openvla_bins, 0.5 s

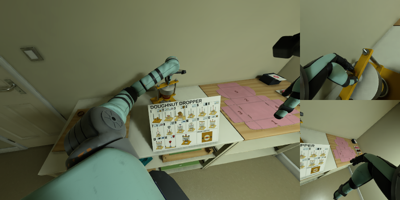R 306 7 226, 5 72 69, 79 -45 42, 81, tips 13 -10 103, 18 89 104, 3 90 105. L 133 -133 741, 6 72 69, 11 69 -72, 18, tips 12 -23 104, 17 -54 105, 3 -55 105. Base. Head 52 41. Camera 655, -4 -73 -69

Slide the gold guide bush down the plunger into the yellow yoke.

128 128 128 128 128 128 255 128 128 128 128 128 128 128 128 128 128 130 129 128 128 128 12 128 128 128 128 128 128 128 128 128 128 128 128 128 128
